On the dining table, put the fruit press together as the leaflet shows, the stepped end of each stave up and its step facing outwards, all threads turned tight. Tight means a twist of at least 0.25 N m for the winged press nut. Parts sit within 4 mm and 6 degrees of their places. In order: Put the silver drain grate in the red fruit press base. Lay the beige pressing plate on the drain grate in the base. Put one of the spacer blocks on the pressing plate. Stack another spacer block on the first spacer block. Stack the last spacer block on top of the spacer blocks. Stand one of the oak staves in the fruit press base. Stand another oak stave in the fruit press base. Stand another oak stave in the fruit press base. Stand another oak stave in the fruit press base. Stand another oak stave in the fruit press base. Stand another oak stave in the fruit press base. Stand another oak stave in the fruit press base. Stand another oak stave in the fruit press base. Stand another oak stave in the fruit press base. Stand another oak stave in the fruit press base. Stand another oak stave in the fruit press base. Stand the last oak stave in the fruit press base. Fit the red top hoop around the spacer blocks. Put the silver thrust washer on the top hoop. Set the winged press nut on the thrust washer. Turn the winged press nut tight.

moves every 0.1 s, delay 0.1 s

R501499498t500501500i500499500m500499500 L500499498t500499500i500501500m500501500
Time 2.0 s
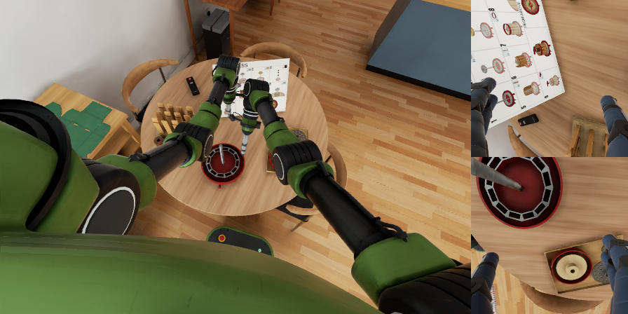C564 R517697368500600500529500596126t500425646i512574647m488574647e543619303 L501693418514588546475548416126t500575645i512426647m488426647e473630324

R506499504503498502500t500509500i500491500m500491500 L495498500501496499500t500491500i500509500m500509500
R514499514508495506500t500512500i500488500m500488500 L486497504503490498500t500488500i500512500m500512500
R524498524513492509500t500511500i500489500m500489500 L476494506506483496500t500489500i500511500m500511500
R534496531517489511500t500510499i500490499m500490499 L468492507508478495500t500489500i500511500m500511500
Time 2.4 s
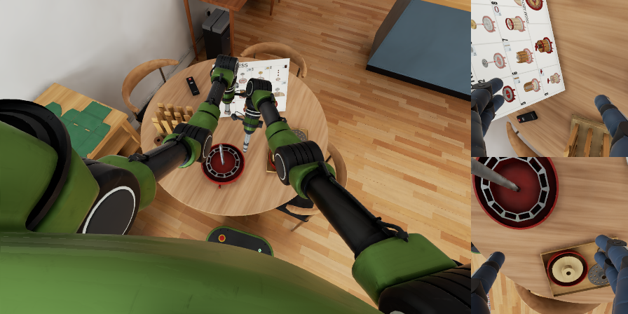C564 R521697373495600507524495597108t500437646i512562647m488562647e545620303 L497692420511586549484551415109t500564646i512438647m488438647e471631323

R541493532520487512500t500511500i500489500m500489500 L463490505508475494500t500489500i500511500m500511500
R546489530522485511500t500511500i500489500m500489500 L460488503508473493500t500489500i500511500m500511500
R549486526523484509500t500512500i500488500m500488500 L459487501508472493500t500489500i500511500m500511500
R551484523524483507500t500511500i500489500m500489500 L459486498508472492500t500489500i500511500m500511500
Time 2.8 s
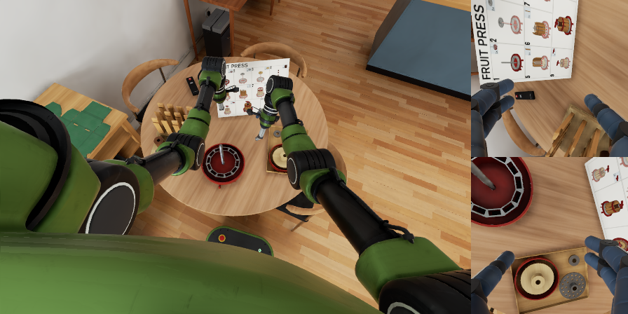C564 R532695383481595525512477597085t500448646i512551647m488551647e553624301 L485689422502581558509558419086t500552646i512449647m488449647e466636319

R552483518524482505500t500503500i500497500m500497500 L459486495508473492500t500497500i500502500m500502500
R554481513523481503500t500515498i500489499m500489499 L459486493507473491500t500486498i500511499m500511499
R555479507522480501500t500504500i500497500m500497500 L460485490507473491500t500499500i500501500m500501500
R557478502522480499500t500516498i500487499m500487499 L460484488507473490500t500486498i500511499m500511499
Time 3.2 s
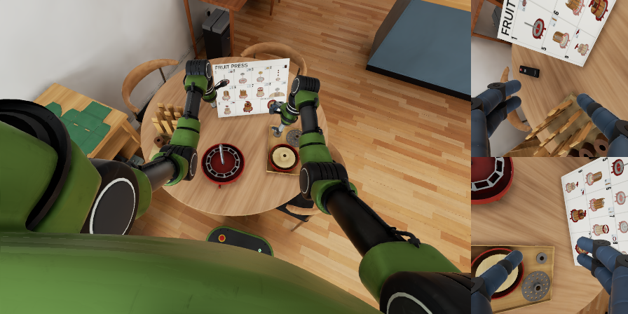C564 R552688390466583545492450586060t500462645i512539646m488539646e564632293 L469684420489576564543562434063t500540645i512460647m488460647e459642311

R557478496521480496500t500496500i500501500m500501500 L461484485506473490500t500502500i500499500m500499500
R558478490521480494500i500503500m500503500 L462484482506473489500i500499500m500499500
R558477485520480491500t500492501 L464483479506473488500
R558477479519479490500 L465483477506473488500
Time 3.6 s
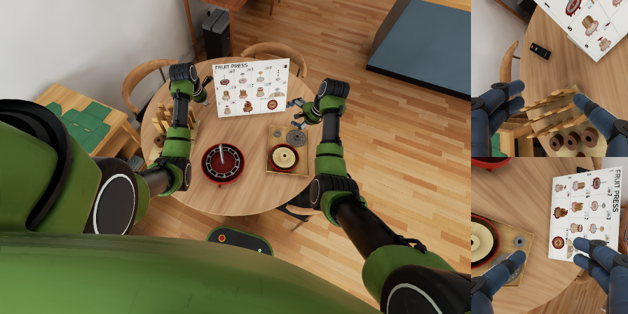C564 R568682389459573554474434570061t500460645i512539646m488539646e570636287 L458679416479574564565559453063t500540645i512460647m488460647e456645305

R558478474517479487500i500501500m500501500 L466482475505474488500
R557479469515479486500 L468482473505474487500
R555481465513480484500 L470482471505474486500
R553482462511481483500 L472482469505474486500
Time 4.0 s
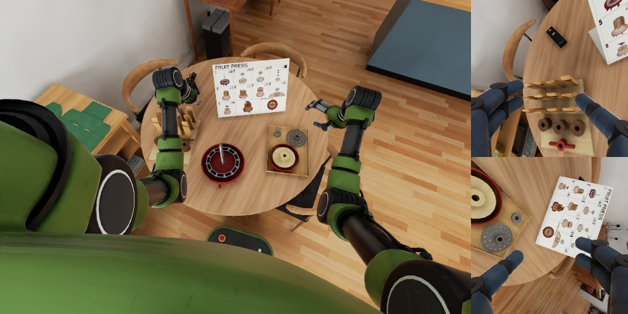C564 R590673380455568558446428544065t500458646i512540646m488540646e577642276 L445673407470574560586548483065t500541645i512460647m488460647e452650294

R551483458509482481500 L474481468505475485500
R549484455507482481500 L477480466505476484500
R548485453505483480500 L479479464505476483500
R546485452504484480500 L482478463505476483500
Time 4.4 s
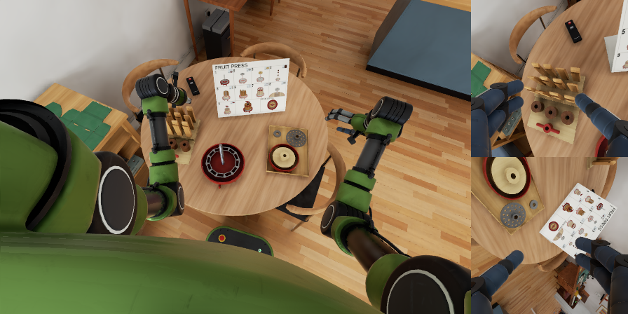C564 R607668366458572555424439523065t500458646i512540646m488540646e579646267 L437667396468577556594532511065t500541645i512460647m488460647e451652284

R544486450502485479500 L485477462504477483500
R541486448500486479500 L487477462504478482500
R539486447498486479500 L490477464504480483500
R537486446497487479500 L493479467504482484500
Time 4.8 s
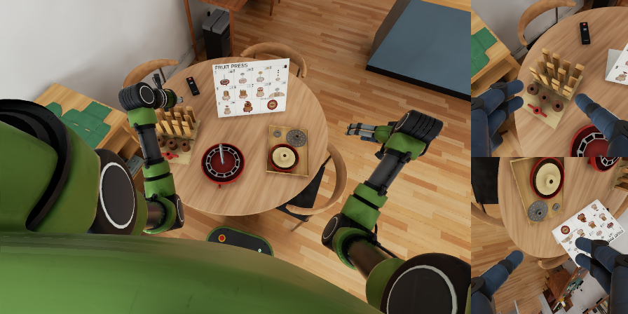C564 R622664349468581550409459508065t500458646i512540646m488540646e579649259 L432659384470580551592511537065t500541645i512460647m488460647e452654275

R536486445495488479500 L497484475503487488500
R534486444494489479500 L498491485
R531487446493491480500
R527487449493492482500
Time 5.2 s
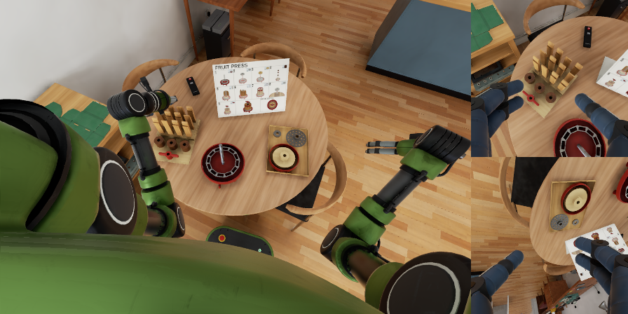C564 R633660333480588543402479498065t500458646i512540646m488540646e578651254 L432655378473582550588500547065t500541645i512460647m488460647e452655271

R522488455493493484500
R518488460493494486500
R513491471494496490500
R507494483
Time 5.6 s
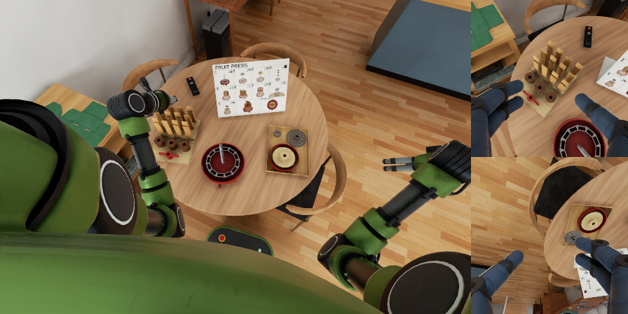C564 R641656318494594534400497491065t500458646i512540646m488540646e576652248 L431655378473582550588500547065t500541645i512460647m488460647e453655271

hold
hold
R500500499
hold
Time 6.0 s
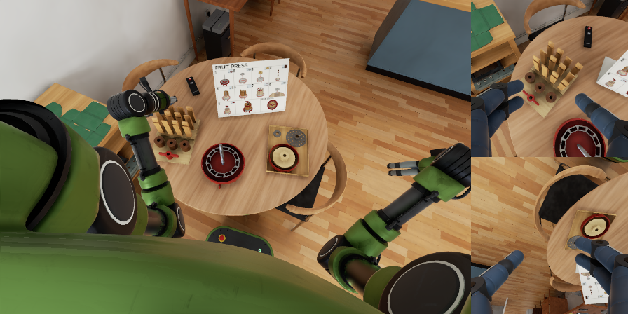C564 R642655316497595532400500490065t500458646i512540646m488540646e576652247 L431655378473582550588500547065t500541645i512460647m488460647e453655271

hold
hold
R499499498 L499499498
hold
R499499498 L499499498
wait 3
B501501506
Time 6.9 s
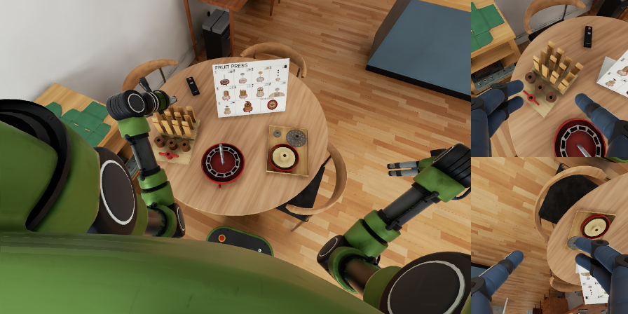C564 R642655315497595532400500490065t500458646i512540646m488540646e576652247 L431655377473582550588500547065t500541645i512460647m488460647e453655271

B503503520
B506507538
B508509553
B510511562
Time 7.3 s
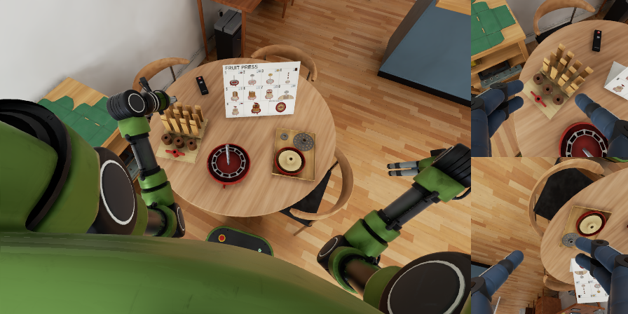C564 R637655323495595532401499486065t500458646i512540646m488540646e573653252 L424655376470582549586501551065t500541645i512460647m488460647e449655271

B510511562
B508510554
B505507539
B503503520
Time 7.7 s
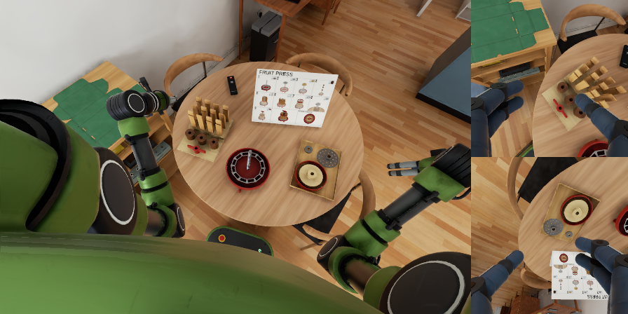C565 R635654314496595532401500488065t500458646i512540646m488540646e572651243 L423655372472582549587500549065t500541645i512460647m488460647e448653265

hold
hold
hold
hold
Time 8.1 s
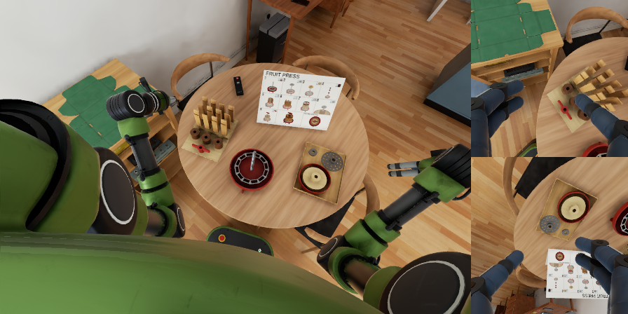C565 R637654311497595532400500491065t500458646i512540646m488540646e570651244 L427654375473582551588500547065t500541645i512459647m488459647e447653268

hold
hold
hold
hold
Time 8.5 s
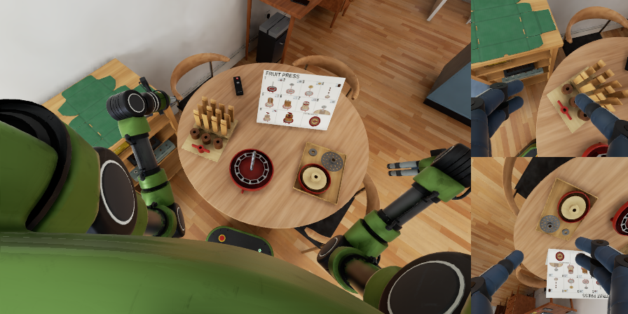C565 R636654311497595532400500491065t500458646i512540646m488540646e570651243 L426654375473582550588500547065t500541645i512459647m488459647e447653268

L500499498
hold
hold
hold
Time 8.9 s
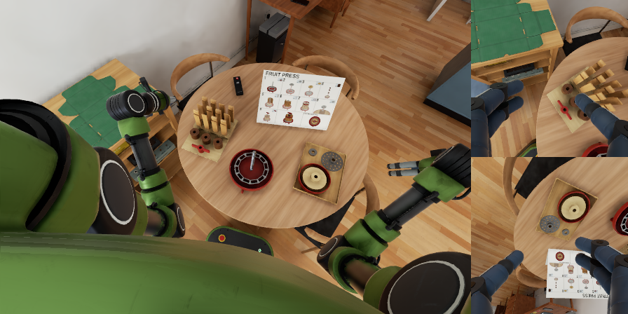C565 R636654311497595532400500491065t500458646i512540646m488540646e569651244 L426654375473582550588500547065t500541645i512459647m488459647e447653268

R499500499 L499501499
R499504499e500505500 L499504499e500505501
R500511499e500512500 L500511499e500512501
R500519499e501520501 L500519499e500520501
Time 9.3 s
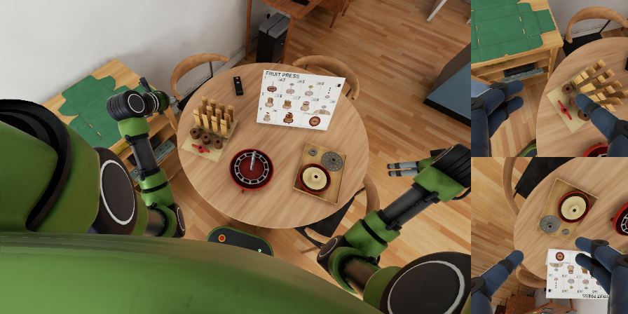C565 R636655311497595532400500491065t500458646i512540646m488540646e570652244 L426655375473582550588500547065t500541645i512459647m488459647e447654268

R500526499e500525500 L500526499e500525499
R500532499e498528498 L500532499e501527497
R499532499e498528498 L500532499e501527497
R499529498e499527499 L499529499e500527499
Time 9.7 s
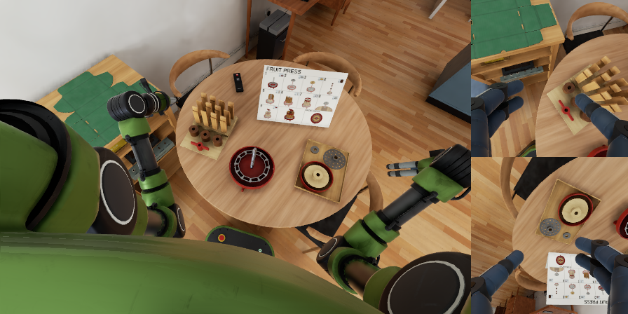C564 R636655314497595532400500491065t500458646i512540646m488540646e569650246 L426655378473582550588500547065t500541645i512459647m488459647e446652270

R499526499e500527500 L499526499e500527500
R500525499e501527501 L499526499e500527501
R500526499e501527501 L500526499e500527501
R500527499e500527500 L500527499e500527500
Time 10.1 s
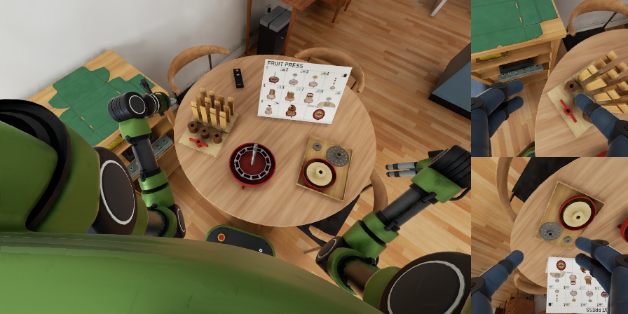C564 R641655313497595532400500492065t500458646i512540646m488540646e573651245 L431655378473582551589500546065t500541645i512459647m488459647e451653270

R500526499e500527500 L500526499e500527501
R499526499e500527501 L499526499e500527501
R499525499e501527501 L499526499e500527501
R499525499e501527501 L499525499e500527501
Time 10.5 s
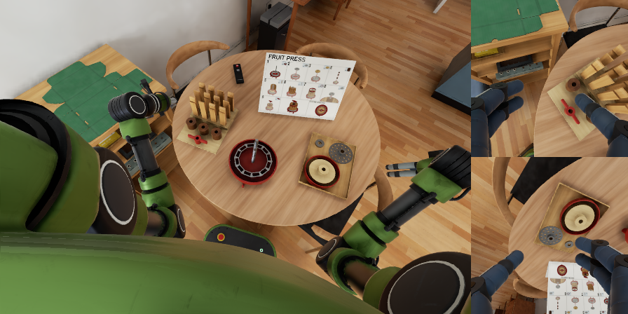C565 R635661311497595532400500491065t500458646i512540646m488540646e567657243 L425661375473582550589500546065t500541645i512459647m488459647e445659267

R500523499e502526502 L500523499e499527502
R500519499e503525503 L500519499e499526504
R500512499e503518503 L500512499e499518504
hold
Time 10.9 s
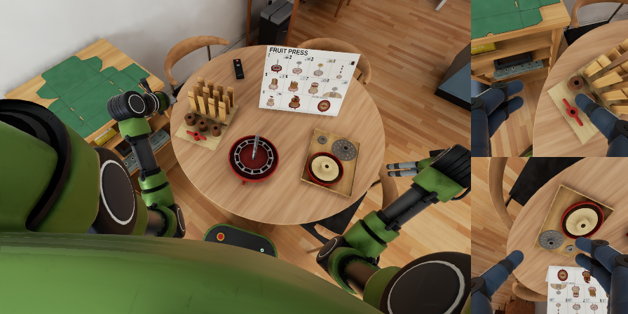C565 R639656311497595532400500490065t500458646i512540646m488540646e573654243 L428656374473582550588500547065t500541645i512459647m488459647e450656267

hold
hold
R499502500t500501500i500499500m500499500
R499507506500499500500t500509500i500491500m500491500
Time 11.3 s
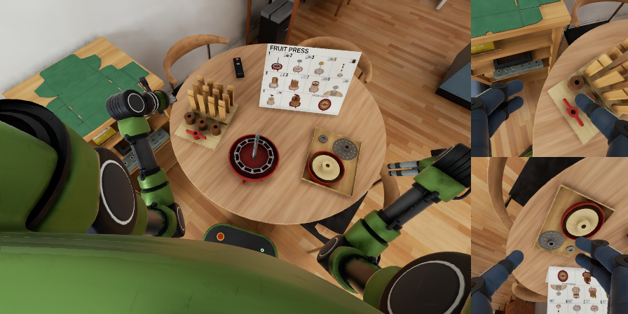C565 R638654311497595532400500491065t500458646i512540646m488540646e571652243 L427654374473582550588500547065t500541645i512459647m488459647e448654267

R498513514499497500500t500512500i500488500m500488500
R497521523499496500500t500508500i500493500m500493500
R496528530499495500500t500508498i500493499m500493499
R496534537499494499500t500503500i500497500m500497500
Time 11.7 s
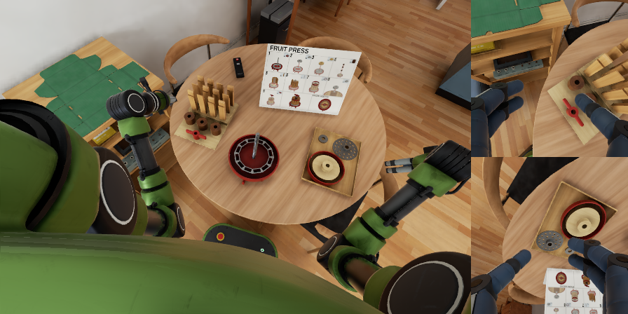C565 R637660318495595531401499487044t500469645i512530646m488530646e571652244 L427654374473582550588500547065t500541645i512459647m488459647e448654267

R495538542499493499500t500509498i500493499m500493499
R494541546499492499500t500518495i500486497m500486497
R494542547499492499500t500503500i500497500m500497500
R494543548499492499500t500493502i500504501m500504501
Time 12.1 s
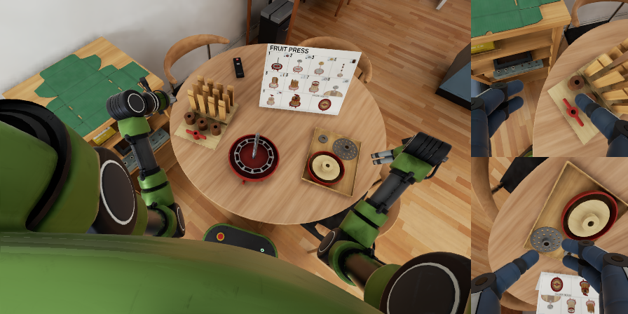C565 R636672330494596529402500479022t500482642i512521645m488521645e571651247 L427654374473582550588500547065t500541645i512459647m488459647e448654267

R494542547499492499500
R494543547499492499500
R495543545499492499500
R495543543499492499500
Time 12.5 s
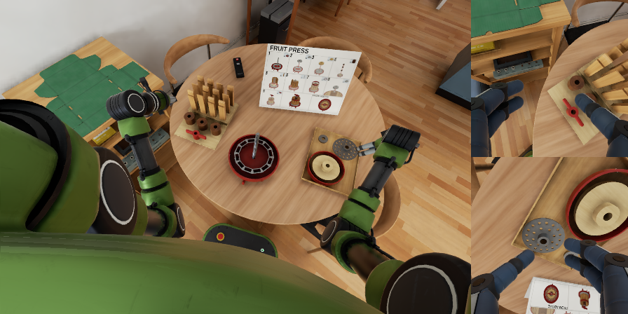C565 R633689348492596525405500469038t500472645i512527646m488527646e575648257 L427654374473582550588500547065t500541645i512459647m488459647e448654267

R495542538499493499500
R496539531499493499500
R497535522
R498531513500496500500
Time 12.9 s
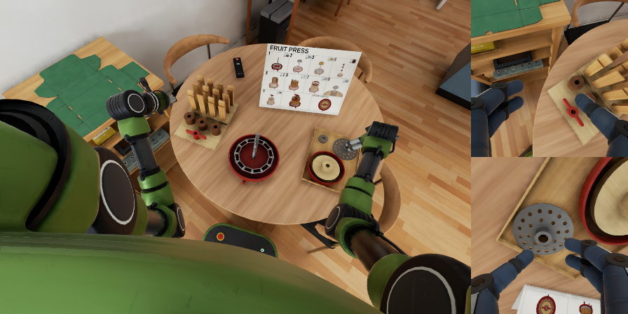C565 R632702360490597523408500462038t500472645i512527646m488527646e578644265 L427654374473582550588500547065t500541645i512459647m488459647e448654267

R499525505
R500516501
hold
R500502499
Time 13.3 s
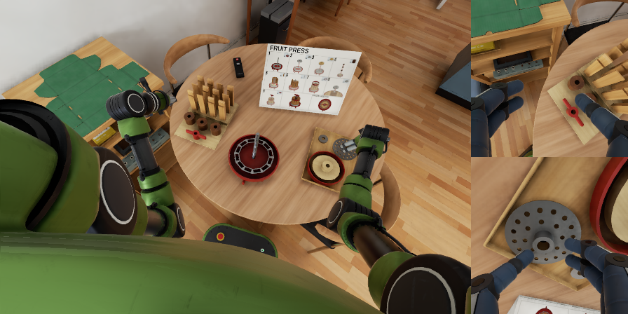C565 R632709361489597523408499460038t500472645i512527646m488527646e578643267 L427654373473582550588500547065t500541645i512459647m488459647e448654267

hold
hold
R503502502500500499500
R506504504
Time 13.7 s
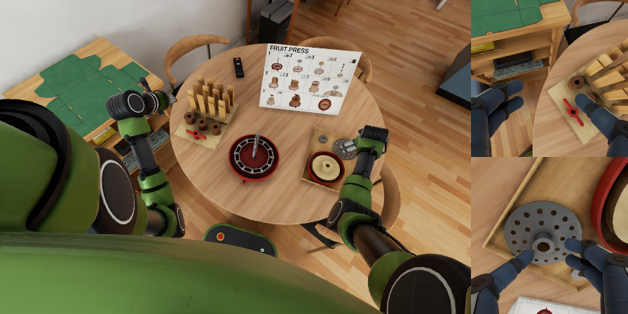C565 R632710361490597523408500460038t500472645i512527646m488527646e579643267 L427654374473582550588500547065t500541645i512459647m488459647e448654267

R506508504
R504511502
R502512501
R501511500
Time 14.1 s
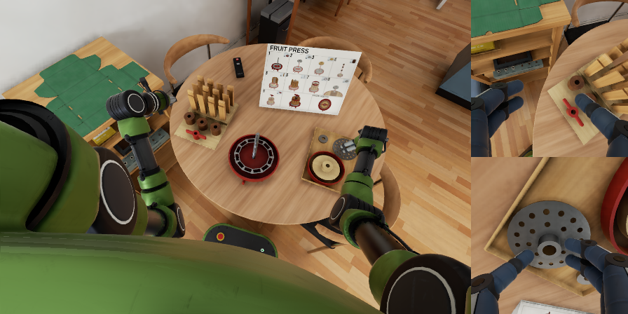C565 R634713363490597523408500460038t500472645i512527646m488527646e580641270 L427654374473582550588500547065t500541645i512459647m488459647e448654267

hold
R499504498
hold
hold
hold
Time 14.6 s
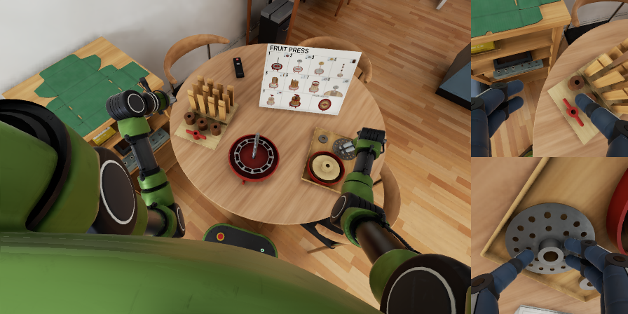C565 R634715363490597523408500460038t500472645i512527646m488527646e580641270 L427654374473582550588500547065t500541645i512459647m488459647e448654267

Rt500504500i500497500m500497500
R500501499t500511500i500489500m500489500
Rt500503499i500498500m500498500
Rt500507498i500494499m500494499
Rt500511496i500493498m500493498
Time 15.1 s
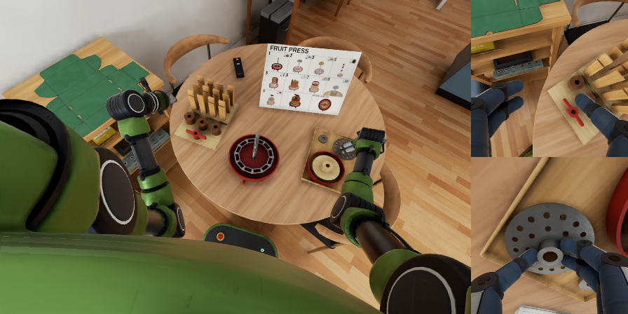C565 R634715363490597523408500460028t500477645i512522646m488522646e581640271 L427654374473582550588500547065t500541645i512459647m488459647e448654267

hold
Rt500511497i500492499m500492498
hold
Rt500511496i500492498
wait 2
R499492499
R499483499
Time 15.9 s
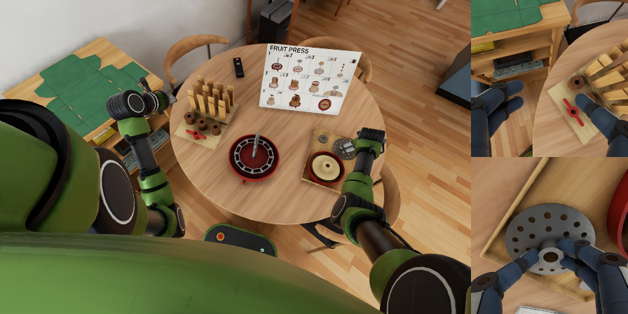C565 R634715363490597522408500460023t500479644i512519645m488519646e581640270 L427654374473582550588500547065t500541645i512459647m488459647e448654267

R497469499500499500500t500509497i500494499m500493498
R493459498500497500500t500510497i500493498m500492497
R483450497500494500500t500509498i500493498m500493498
R472446495500491500500t500510497i500492497m500492497
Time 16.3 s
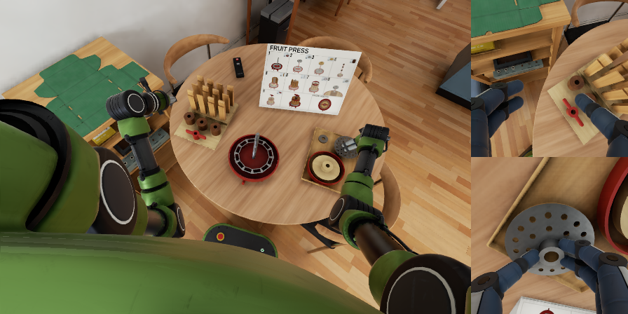C565 R633708362490597522409500459023t500480644i512520646m488520646e579642268 L427654373473582550588500547065t500541645i512459647m488459647e448654267

R461444494500489500500m500491497
R455445494500488500500
R451447493500488501500
R448450493500488501500
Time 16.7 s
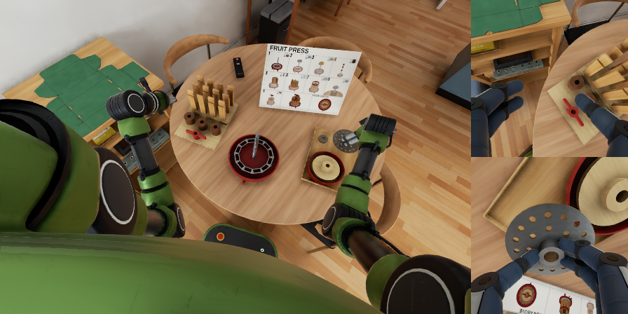C565 R620688361488597521415501448023t500480645i512520646m488520646e572646262 L427654373473582550588500547065t500541645i512459647m488459647e448654267

R447452492500489501500
R445453492500489501500
R444455492500488501500
R442457491500488501500
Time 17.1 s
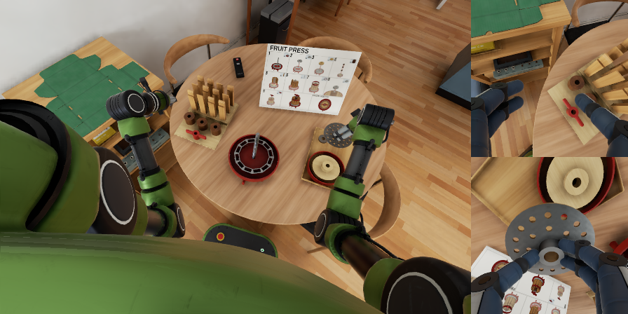C565 R605674358485597520421501439023t500480645i512520646m488520646e569648260 L427654374473582550588500547065t500541645i512459647m488459647e448654267

R441459491500488500500
R439461491500488501500
R438463491500488501500
R437466491499488501500
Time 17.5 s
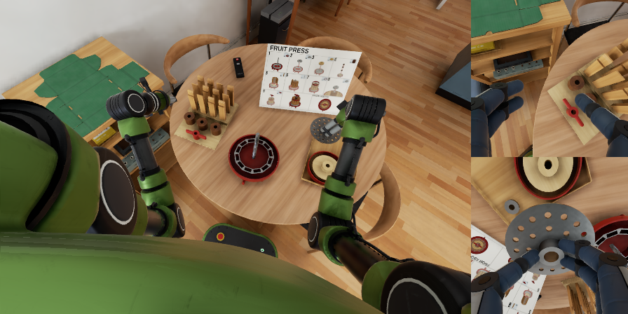C565 R583659355483597518431501427023t500480645i512520646m488520646e563648260 L427654374473582550588500547065t500541645i512459647m488459647e448654267

R436468491499488501500
R435470491499488500500
R434473491500489501500
R433476490500489501500
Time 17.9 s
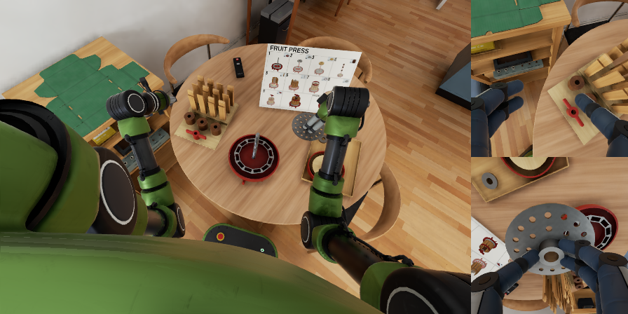C565 R562649352480597514442500419023t500480645i512520646m488520646e557648262 L427654374473582550588500547065t500541645i512459647m488459647e448654267

R432481490500489501500
R432485490500488501500
R434492490500489501500
R439499490500489501500
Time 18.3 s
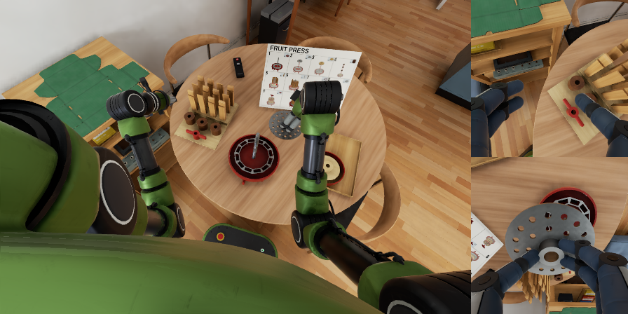C565 R539643349478597512453500412023t500480645i512520646m488520646e550647264 L427654374473582550588500547065t500541645i512459647m488459647e448654267

R450508491500491500500
R462516493500492500500
R478521496
R490521497
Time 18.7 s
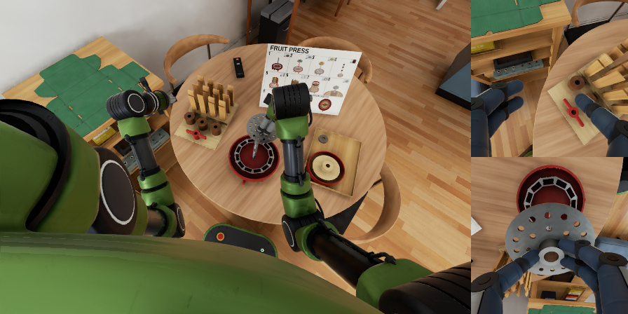C565 R523645347478597510461500408023t500480645i512520646m488520646e547647262 L427654374473582550588500547065t500541645i512459647m488459647e448654267

R498515498
hold
hold
hold
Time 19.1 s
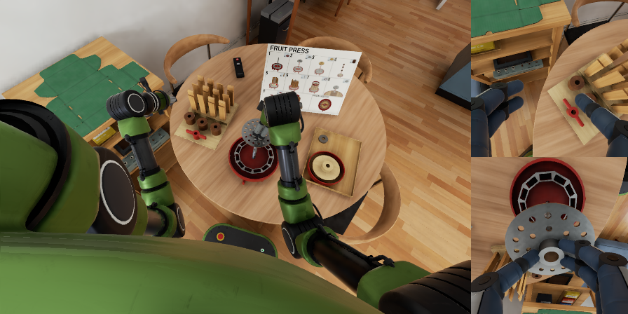C565 R521651347477597509463500407023t500480645i512520646m488520646e547649259 L427654374473582550588500547065t500541645i512459647m488459647e448654267

R501498499
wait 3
R501498499
hold
hold
R502501499499500500500
R502504500498500500500
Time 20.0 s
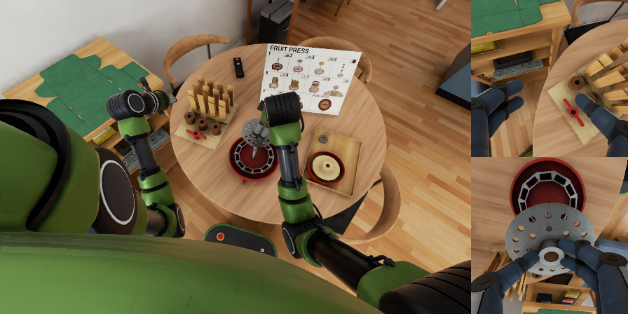C565 R521651347477597509463500407023t500480645i512520646m488520646e547648259 L427654374473582550588500547065t500541645i512459647m488459647e448654267

R502506500
R502507500
R501508499499500500500
R501509499
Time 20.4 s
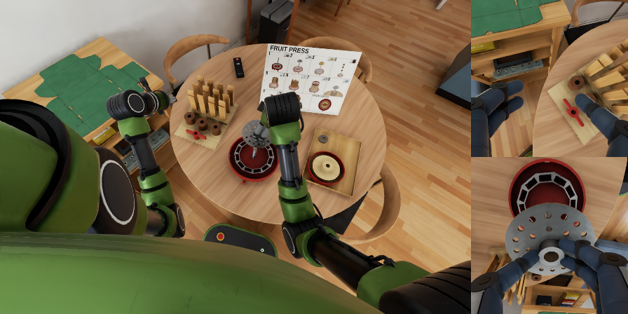C565 R521654347477597507463498407023t500480645i512520646m488520646e547649259 L427654374473582550588500547065t500541645i512459647m488459647e448654267

R501513499500500501500
R501518499501500502500
R502525498502500504500
R502530498502500505500
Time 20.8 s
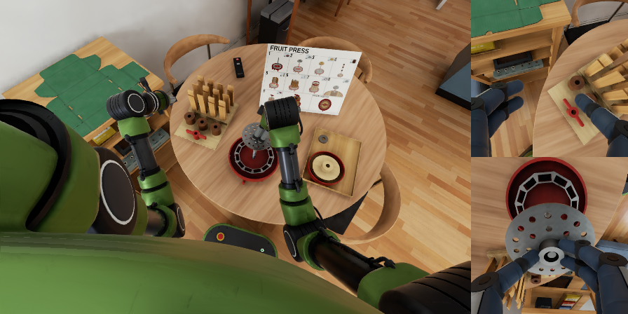C565 R521660347475597507463498407023t500480645i512520646m488520646e549650255 L427654374473582550588500547065t500541645i512459647m488459647e448654267

R502533498503500506500
R501534498503500505500
R501534498502500504500
R501533499
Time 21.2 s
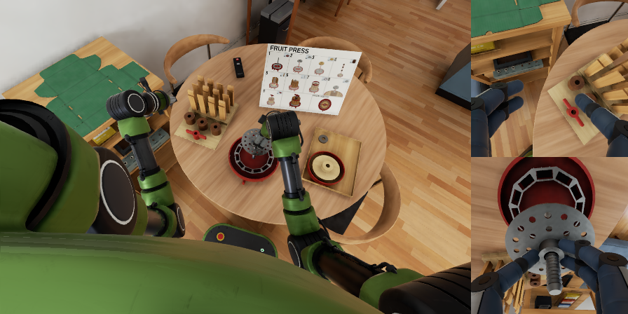C565 R521672347470595510464498407023t500480645i512520646m488520646e551652248 L427654374473582550588500547065t500541645i512459647m488459647e448654267

R501533499
R500533499
R500534498
R500534498
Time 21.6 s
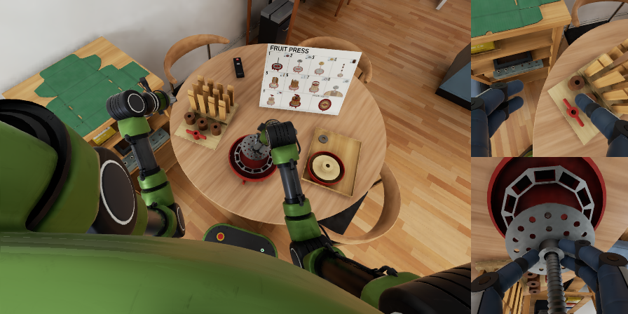C565 R521682347469595510464498407023t500480645i512520646m488520646e552652245 L427654374473582550588500547065t500541645i512459647m488459647e448654267

R501533499
R501533499
R501532499
R500531499500500499500
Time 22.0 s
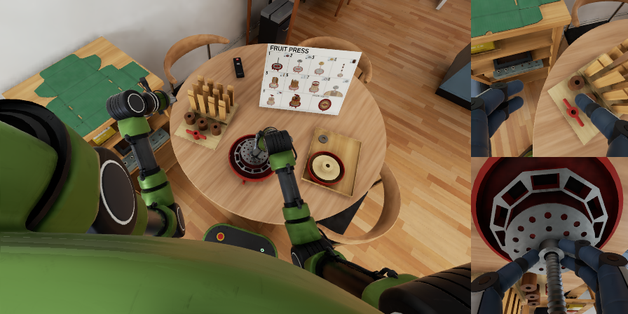C565 R521694347469595510464498407023t500480645i512520646m488520646e553653243 L427654374473582550588500547065t500541645i512459647m488459647e448654267

R500526499
R500521499500500498500
R500514499
R500509499
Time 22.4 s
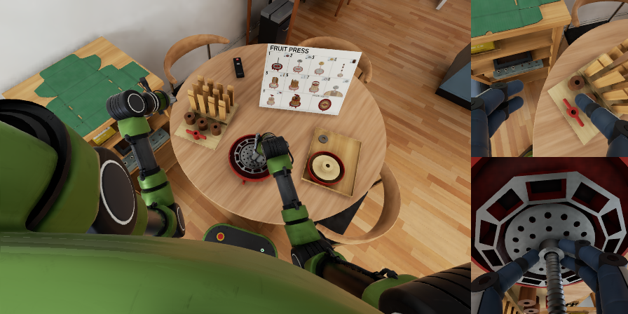C565 R521703347471595509464498407023t500480645i512520646m488520646e553653242 L427654374473582550588500547065t500541645i512459647m488459647e448654267

hold
hold
hold
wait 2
R501500499t500505499i500496499m500495499
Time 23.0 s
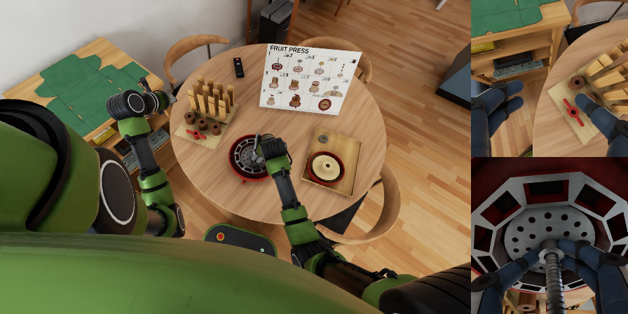C565 R521705348471595509464498407023t500480645i512520646m488520646e553653242 L427654374473582550588500547065t500541645i512459647m488459647e448654267

Rt500501500i500499500m500499500
Rt500498500i500501500m500501500
Rt500497500i500503500m500503500
R500499499t500496500i500504500m500504500
